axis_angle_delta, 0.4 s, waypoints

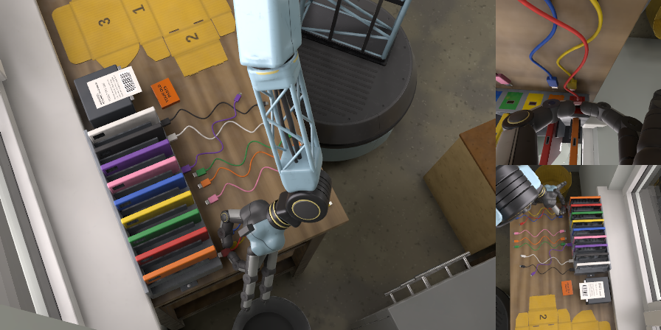R 858 -25 776, 45 -44 -77, 68 73 -2, 8, tips 0 -17 158, 30 126 156, 0 14 161, -30 127 155. Camera 1074 107 2052, -31 -13 -94, -38 92 0

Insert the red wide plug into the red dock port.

position: 0.2 -0.3 0.0; rotation: -0.95 0.06 -0.31 0.2; gripper: 0.0; thumb: 0.0 1.8 -1.2; index: 0.0 0.0 0.0; middle: 0.0 -3.1 -2.3; ring: 0.0 0.0 0.0
